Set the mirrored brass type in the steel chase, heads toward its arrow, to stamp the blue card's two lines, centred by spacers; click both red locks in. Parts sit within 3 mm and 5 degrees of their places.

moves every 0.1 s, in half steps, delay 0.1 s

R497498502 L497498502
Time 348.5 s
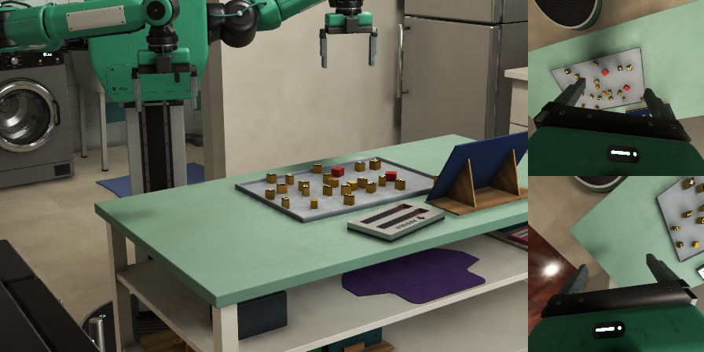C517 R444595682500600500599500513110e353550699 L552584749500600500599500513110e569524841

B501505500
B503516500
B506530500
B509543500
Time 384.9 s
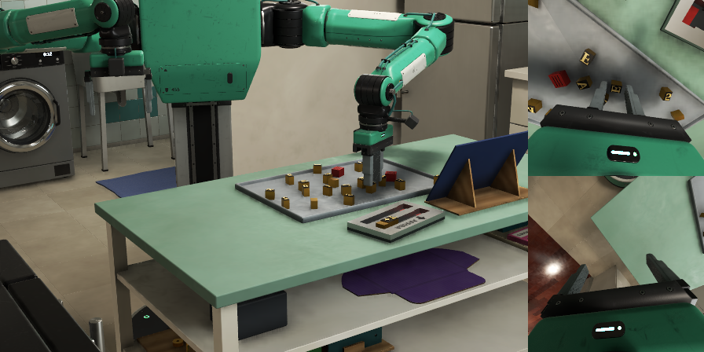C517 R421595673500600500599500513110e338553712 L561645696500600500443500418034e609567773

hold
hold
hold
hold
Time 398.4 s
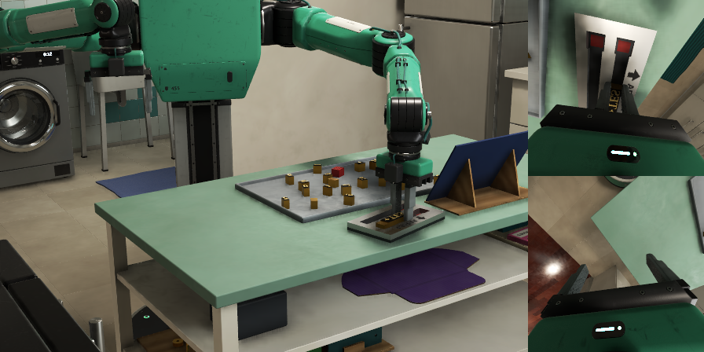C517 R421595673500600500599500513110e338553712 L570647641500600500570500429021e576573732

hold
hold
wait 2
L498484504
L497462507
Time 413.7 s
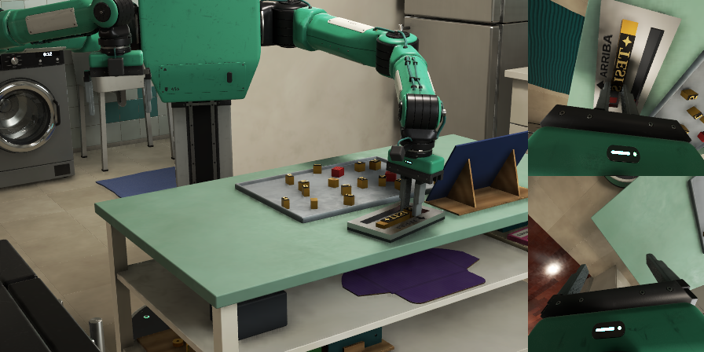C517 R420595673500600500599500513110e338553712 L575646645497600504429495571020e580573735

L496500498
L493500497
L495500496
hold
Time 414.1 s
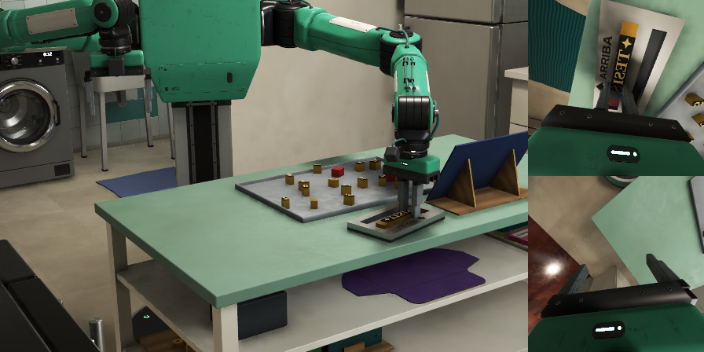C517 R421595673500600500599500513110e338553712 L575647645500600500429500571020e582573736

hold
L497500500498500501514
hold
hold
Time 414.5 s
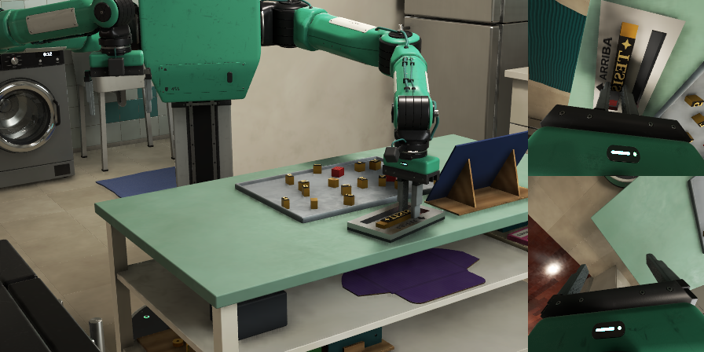C517 R421595673500600500599500513110e338553712 L575647645500600500429500571021e581573736

hold
hold
hold
L498494504
L497472507500502500500
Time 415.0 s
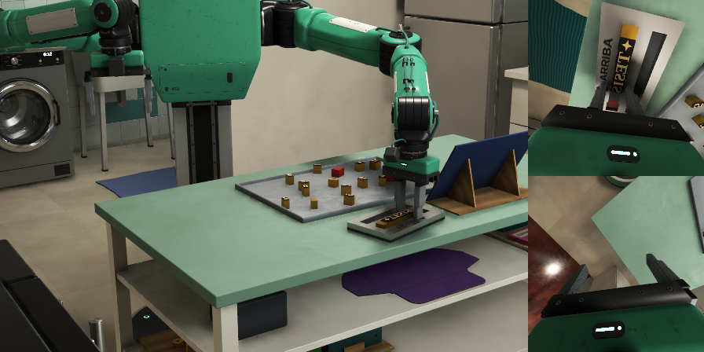C517 R421595673500600500599500513110e338553712 L574647644500600500429500571034e581573736

L497448517500508500500e513472508
L492442552500526500500
L486452592500546500500
L485470618500560500500
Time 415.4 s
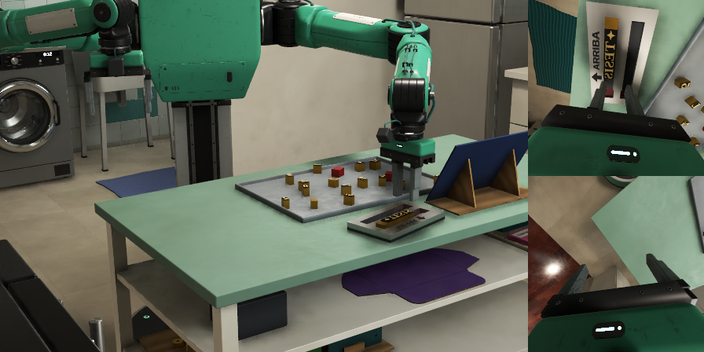C517 R420595673500600500599500513110e338553712 L573638652500600500440500580034e587568741

L481488627500566500500e568486591
L480498629503566500500
L477500628503566500500
L477502628503568500500
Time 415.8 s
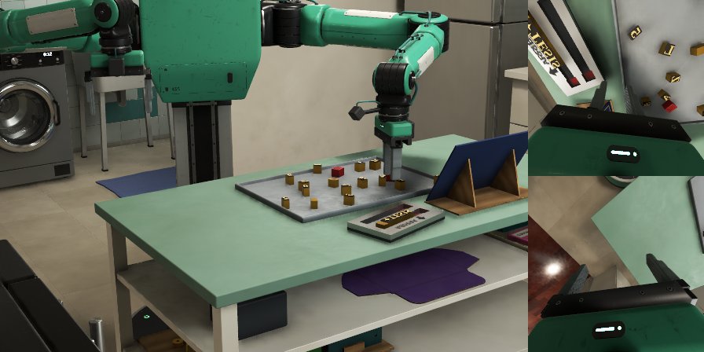C517 R421595673500600500599500513110e338553712 L569635679500600499485501599034e603565761

L481502630503568500500
L479502631503568500500e532492588
L478502630503568500500e527492591
L479502627501566502500e521496590
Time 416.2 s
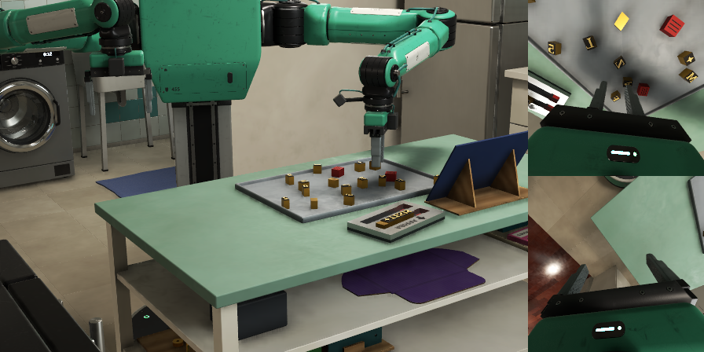C517 R421595673500600500599500513110e338554712 L564635707500600499536500593034e612564782

L481504623501564502500
L482504610502558499500
L484504592502550499500
L488510570503536500500
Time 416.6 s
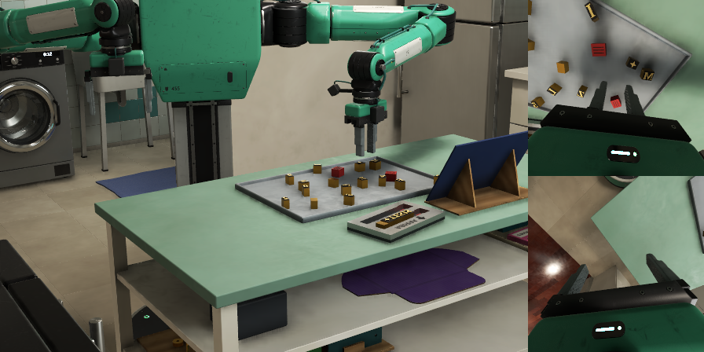C517 R421595673500600500599500513110e338553712 L560636732500600499574500568034e616564802

L492514547503524500500
L494510526500514500500
L497502509500504500500
hold
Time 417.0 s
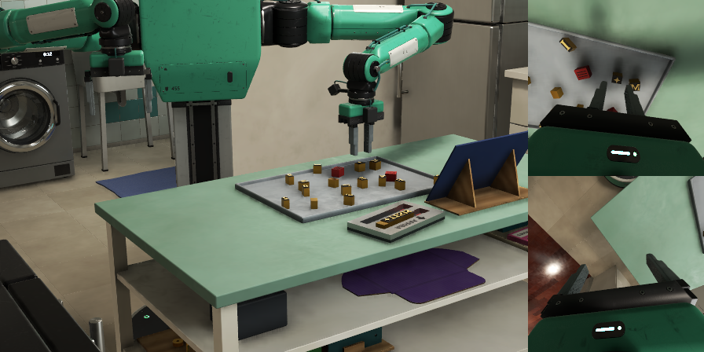C517 R421595673500600500599500513110e338553712 L559638740500600499584500555034e616564811

hold
L500512503
L500526503
L500532503
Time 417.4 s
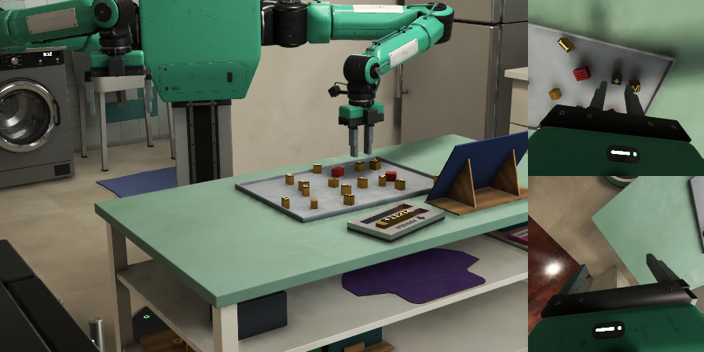C517 R421595673500600500599500513110e338553712 L559640740500600500583500555034e616564811

L500530500
L498524501
L498514501
L500506503
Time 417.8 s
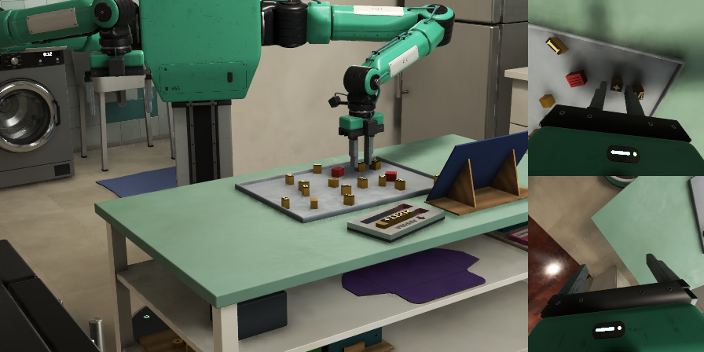C517 R421595673499600500599500513110e338553712 L559647740500600500583500555034e616565809

hold
hold
hold
L498498501500500500466
hold
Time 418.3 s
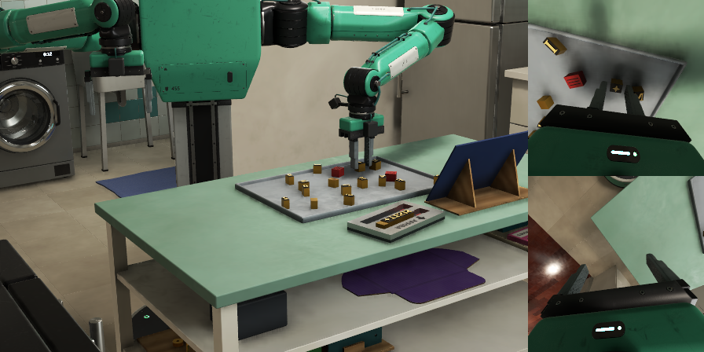C517 R421595673500600500599500513110e338553712 L559647740500600500583500555034e616565809

hold
hold
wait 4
L497484500
L499458496500496500500
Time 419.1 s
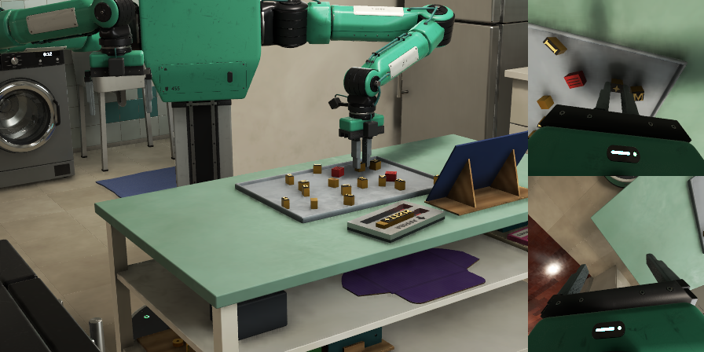C517 R421595673499600500599500513110e338553712 L559647740500600500583500555020e616565809

L505444469502482499500
L515448426502460496500
L521464393502442496500e493494405
L525480378503434498500
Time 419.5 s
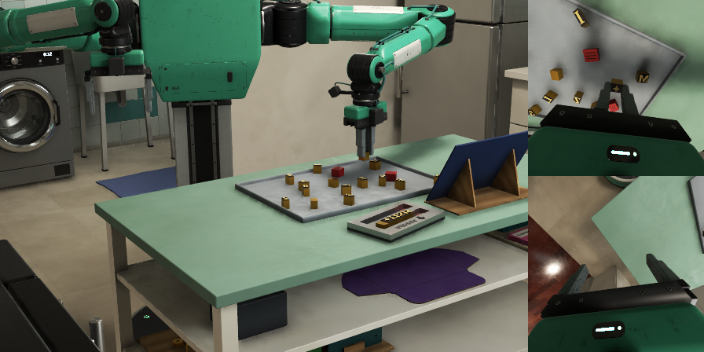C517 R421594673499600500599501513110e338553712 L562637729501600502570498572020e616564804

L525490375505430497500
L525496378505430497500
L524498376503430498500
L525498375503430498500e461502398
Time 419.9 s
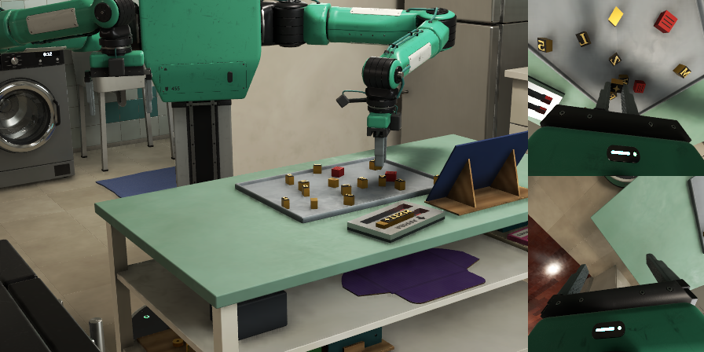C517 R421595673499600500599501513110e338553712 L568635701501600507523493597020e612564781

L525500375503430498500e452502397
L524498374503430498500e444504395
L524500376504432499500
L521502380503434500500
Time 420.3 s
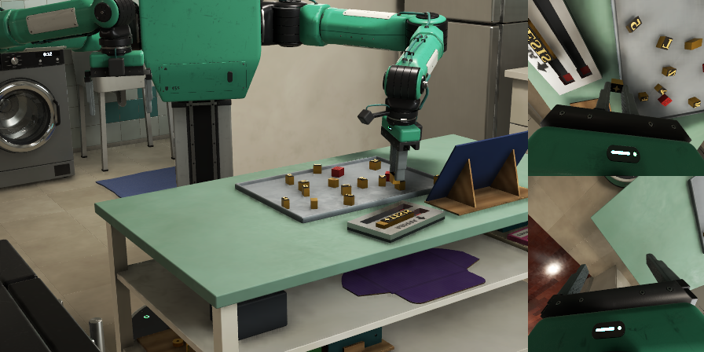C517 R421595673499600500599501513110e338553712 L573636673497599511470489595020e602565759

L519508394501440502500
L516514411501450502500
L513522438500466500500
L506530467499480498500
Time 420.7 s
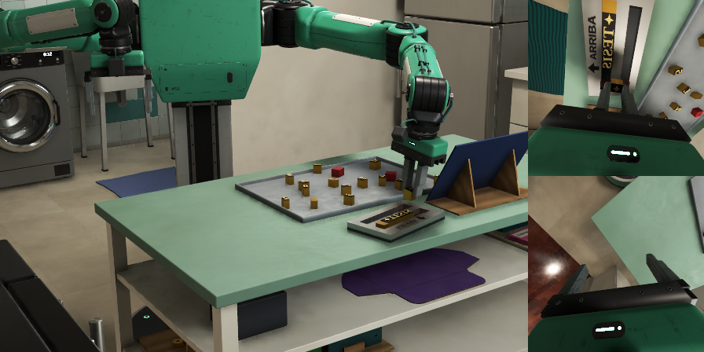C517 R421595673499600500599501513110e338553712 L577638651490599511435485574020e585569739

L504526488
hold
L502502503500500500500
hold
